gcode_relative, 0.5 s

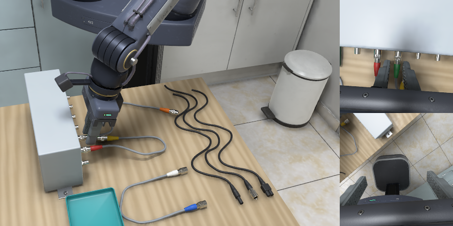R 435 -96 314, 0 0 -100, 0 -100 0, 110. L 618 95 55, 14 -21 -97, -83 -56 0, 22. Camera 1209 353 714, -73 -11 -67, -23 97 10

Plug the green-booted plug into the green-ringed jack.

T1 G91 G1 X0.3 Y-0.6 Z0.1
T2 G91 G1 X-5.2 Y7.2 Z31.3
